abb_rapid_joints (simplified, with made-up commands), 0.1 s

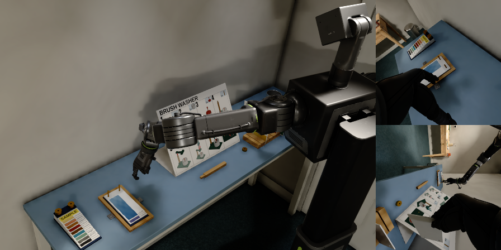R joints 38 69 -68 124 -93 22 91, 425 -134 215, 67 27 -69, -32 95 6, 0, tips 12 34 105, 20 43 106, 5 46 105, -8 36 47, -18 35 43. L joints 80 83 -115 96 -110 56 -48, 400 498 129, 25 -40 -88, 23 -86 45, 81, tips 13 10 103, 20 -89 104, 6 -90 105, -8 -34 56, -18 -33 50. Torso joints 862. Base. Camera -639 964 1157, 69 -43 -58, -48 -88 8
T_ROB_R: MoveAbsJ [37.6,68.5,-67.7,123.6,-92.6,21.7,90.7], v10, fine, tool0;
T_ROB_R: g_MoveTo 0.0;
T_ROB_R: Set_thumb [11.9,33.8,105.0];
T_ROB_R: Set_index [19.8,42.6,105.6];
T_ROB_R: Set_middle [4.8,45.7,104.9];
T_ROB_R: Set_ring [-8.4,36.1,47.1];
T_ROB_R: Set_little [-18.3,35.0,42.9];
T_ROB_L: MoveAbsJ [79.5,83.3,-115.0,95.9,-110.2,55.6,-47.6], v10, fine, tool0;
T_ROB_L: g_MoveTo 80.6;
T_ROB_L: Set_thumb [12.9,10.4,103.1];
T_ROB_L: Set_index [19.7,-89.1,104.3];
T_ROB_L: Set_middle [5.6,-89.6,105.3];
T_ROB_L: Set_ring [-8.2,-33.6,55.6];
T_ROB_L: Set_little [-18.1,-32.9,50.2];
Set_torso [861.7];
Set_base [0.0,0.0,0.0];

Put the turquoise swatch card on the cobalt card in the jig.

T_ROB_R: MoveAbsJ [33.1,68.3,-56.9,119.5,-54.6,31.7,55.4], v500, fine, tool0;
T_ROB_R: Set_thumb [14.4,47.5,100.0];
T_ROB_R: Set_index [19.2,40.5,104.6];
T_ROB_R: Set_middle [4.7,40.6,102.4];
T_ROB_R: Set_ring [-8.5,36.3,47.0];
T_ROB_R: Set_little [-18.0,35.1,43.0];
T_ROB_L: MoveAbsJ [78.9,88.5,-112.5,107.0,-102.9,46.8,-44.7], v500, fine, tool0;
T_ROB_L: Set_thumb [12.9,10.2,103.8];
T_ROB_L: Set_index [19.7,-89.2,104.4];
T_ROB_L: Set_middle [5.5,-89.8,105.3];
T_ROB_L: Set_ring [-8.5,-33.7,55.8];
T_ROB_L: Set_little [-17.2,-32.9,50.0];
